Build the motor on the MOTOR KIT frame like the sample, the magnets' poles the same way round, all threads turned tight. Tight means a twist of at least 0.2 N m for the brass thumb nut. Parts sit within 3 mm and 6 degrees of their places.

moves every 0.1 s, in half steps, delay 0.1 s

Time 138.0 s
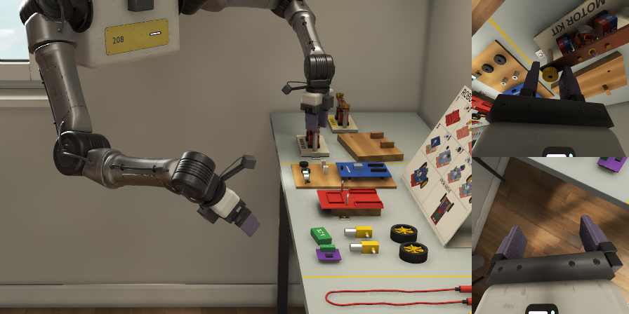C521 R501667597550574545562505422094e412639624 L556664752500600500556500583037e536578821

L500500500498394500500
L500500500498392500500
L498500500500392500500
L500500500500394500500
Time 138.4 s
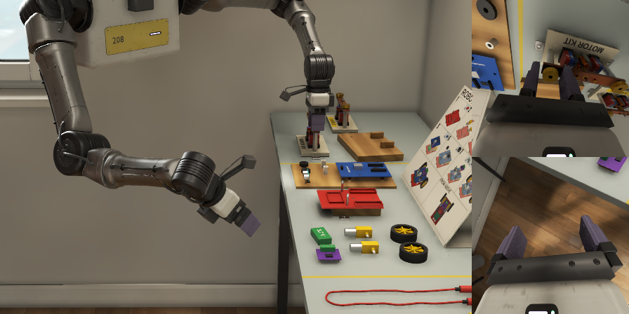C521 R501667597550574545562505422094e412639624 L556664752500600499481501598037e536578821

L500500500500394500500
L500500500500392500500
L500498500500392500500
L500500500500394500500
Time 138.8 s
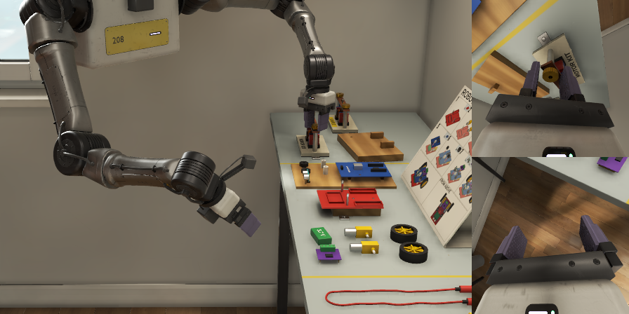C521 R501667597550574545562505422094e412639624 L556664752500600500417500556037e535579821

L500500500500400500500
L500500500500436500500
hold
hold
